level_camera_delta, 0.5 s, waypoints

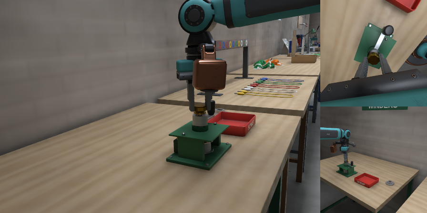R 96 167 701, 0 100 0, 99 0 10, 32. Camera 302, -1 23 97, 100 5 0

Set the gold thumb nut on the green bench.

R500497501500460500468
